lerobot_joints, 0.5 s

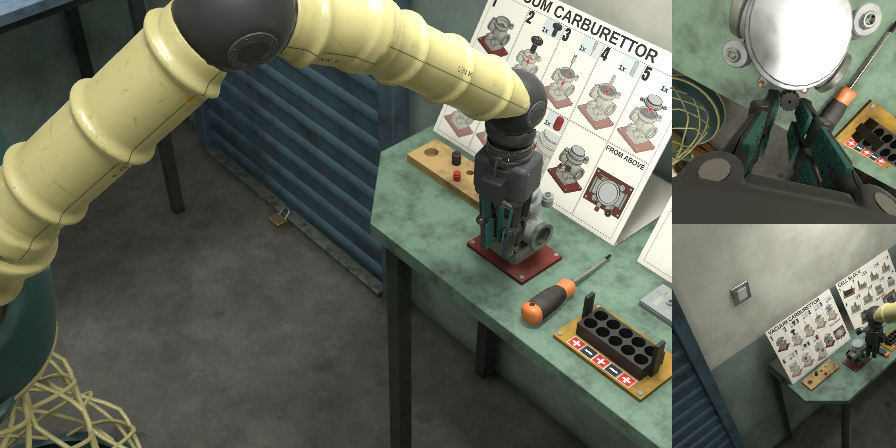R joints 139 19 11 92 -28 -51 -14, 807 -302 98, 0 0 -100, 47 -88 0, 21. Torso joints 511. Camera 176 -1190 1051, 29 70 -65, 90 -42 -5
{"j1.pos": 138.8, "j2.pos": 18.7, "j3.pos": 10.8, "j4.pos": 92.4, "j5.pos": -27.5, "j6.pos": -51.0, "j7.pos": -14.1, "grip.pos": 18, "t1.pos": 511.2}

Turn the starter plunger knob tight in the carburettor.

{"j1.pos": 139.6, "j2.pos": 14.3, "j3.pos": 7.1, "j4.pos": 92.8, "j5.pos": -20.7, "j6.pos": -49.7, "j7.pos": 4.9, "grip.pos": 0, "t1.pos": 510.0}
